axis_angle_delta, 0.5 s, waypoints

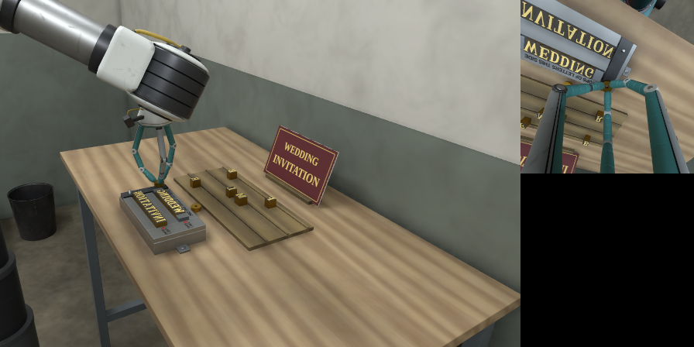R 418 -23 69, 0 1 -100, 10 100 1, 13, tips 0 -13 198, 13 4 198, -10 7 198. Base. Camera 78 -1002 529, 51 76 -40, 84 -54 3

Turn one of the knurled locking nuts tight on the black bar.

position: 0.0 -0.2 -0.6; rotation: 0.00 0.01 -1.00 74.5; gripper: 0.0; thumb: 0.0 1.5 -0.5; index: -2.1 -0.9 -0.8; middle: 1.9 -1.2 -0.8
